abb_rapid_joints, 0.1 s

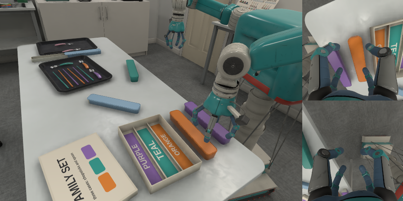R joints 84 81 -64 120 102 -91 -76, 407 -306 137, 1 0 -100, -70 71 0, 56, tips 0 -36 123, 33 0 123, 0 33 123, -33 0 123. L joints 120 62 -124 96 -60 61 83, 506 292 87, -1 0 -100, 72 70 -1, 82, tips 0 48 124, 47 0 123, 0 -47 123, -47 0 123. Torso joints 298. Base. Camera 803 626 455, -24 -79 -57, -97 25 6
T_ROB_R: MoveAbsJ [83.8,81.4,-64.2,120.1,102.3,-90.9,-76.3], vmax, fine, tool0;
T_ROB_R: g_MoveTo 55.9;
T_ROB_R: Set_thumb [0.0,-36.4,122.8];
T_ROB_R: Set_index [32.9,0.0,122.6];
T_ROB_R: Set_middle [0.0,32.9,122.6];
T_ROB_R: Set_ring [-32.9,0.0,122.6];
T_ROB_L: MoveAbsJ [119.8,62.0,-124.2,95.6,-59.7,61.4,83.3], vmax, fine, tool0;
T_ROB_L: g_MoveTo 81.6;
T_ROB_L: Set_thumb [0.0,47.8,123.6];
T_ROB_L: Set_index [47.1,0.0,123.1];
T_ROB_L: Set_middle [0.0,-47.1,123.1];
T_ROB_L: Set_ring [-47.1,0.0,123.1];
Set_torso [298.2];
Set_base [0.0,0.0,0.0];

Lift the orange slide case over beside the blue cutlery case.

T_ROB_R: MoveAbsJ [83.7,81.6,-64.2,120.3,102.2,-90.6,-76.3], vmax, fine, tool0;
T_ROB_R: g_MoveTo 59.9;
T_ROB_R: Set_thumb [0.0,-36.7,123.0];
T_ROB_R: Set_index [36.5,0.0,123.0];
T_ROB_R: Set_middle [0.0,36.5,123.0];
T_ROB_R: Set_ring [-36.5,0.0,123.0];
T_ROB_L: MoveAbsJ [118.5,59.2,-124.3,93.2,-59.0,60.0,93.6], vmax, fine, tool0;
T_ROB_L: g_MoveTo 81.9;
T_ROB_L: Set_thumb [0.0,48.1,123.6];
T_ROB_L: Set_index [47.6,0.0,122.8];
T_ROB_L: Set_middle [0.0,-47.6,122.8];
T_ROB_L: Set_ring [-47.6,0.0,122.8];
Set_torso [299.6];
